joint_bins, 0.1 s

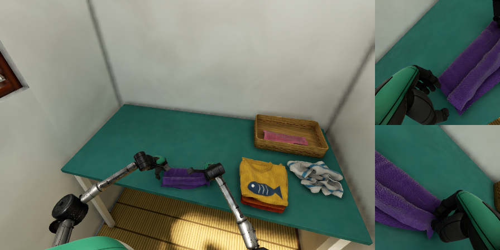R joints 93 25 -58 75 52 -76 27, 718 -84 829, -2 3 -100, 97 26 -1, 0, tips 16 44 121, 20 60 126, 4 59 125, -12 53 122, -28 55 109. L joints 96 38 -61 93 54 -87 45, 664 145 862, -3 0 -100, -100 2 3, 44, tips 15 -17 124, 21 -76 125, 4 -77 125, -13 -77 122, -27 -79 110. Torso joints 99. Base. Camera 141 -189 1651, 74 25 -62, 30 -95 -4

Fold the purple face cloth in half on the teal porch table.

129 127 128 126 128 127 127 0 128 128 128 128 128 128 128 128 128 128 128 128 128 128 128 128 128 128 128 128 128 128 117 128 128 128 128 128 128 128 128 128 128 128 128 128 128 128 128 128 128 128
